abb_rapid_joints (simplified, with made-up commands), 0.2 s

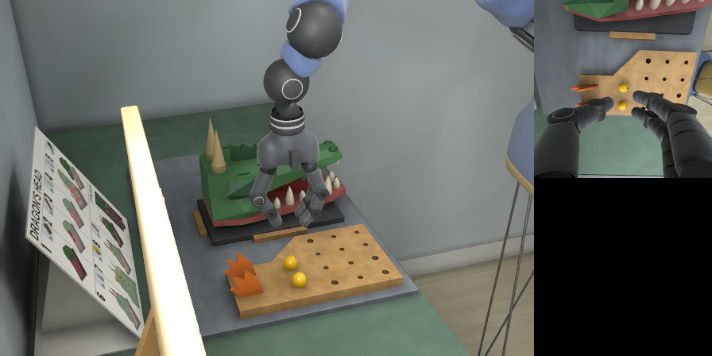R joints 130 5 -129 104 -48 31 0, 711 81 157, 0 -1 -100, -99 -11 1, 29, tips 0 -27 177, 15 25 178, -15 25 178. Torso joints 635. Base. Camera 869 1090 809, -10 -87 -49, -99 13 -3
MoveAbsJ [129.8,4.9,-129.1,103.7,-47.9,31.0,0.0], v10, fine, tool0;
g_MoveTo 29.4;
Set_thumb [0.0,-26.7,176.8];
Set_index [15.2,25.0,178.0];
Set_middle [-15.2,25.3,178.0];
Set_torso [634.9];
Set_base [0.0,0.0,0.0];

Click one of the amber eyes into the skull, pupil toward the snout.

MoveAbsJ [125.1,4.9,-129.0,103.9,-48.5,26.3,-0.1], v300, fine, tool0;
g_MoveTo 29.6;
Set_thumb [0.0,-26.6,176.9];
Set_index [15.2,24.8,177.9];
Set_middle [-15.2,25.2,178.3];
Set_torso [636.2];
Set_base [-0.1,0.1,0.0];
